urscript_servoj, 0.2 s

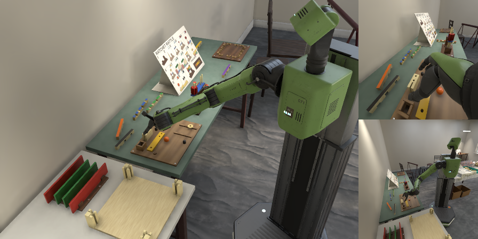R joints 2 50 92 -110 151, 366 -611 100, 29 -52 -80, -85 -52 3, 52, tips 15 1 124, 15 93 125, 7 43 74, -10 40 66. Torso joints 686. Base. Camera 1034 515 1131, -48 -63 -61, -77 63 -5
servoj([0.0356, 0.8769, 1.6135, -1.9235, 2.6432])
rq_move(117)
set_thumb([0.015, 0.001, 0.124])
set_index([0.015, 0.093, 0.125])
set_middle([0.007, 0.043, 0.074])
set_ring([-0.010, 0.040, 0.066])
set_torso([0.686])
set_base([0.000, 0.000, 0.0000])

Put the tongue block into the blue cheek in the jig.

servoj([0.0316, 0.8690, 1.5544, -1.9258, 2.6809])
set_ring([-0.010, 0.040, 0.065])
set_base([0.000, 0.000, -0.0001])
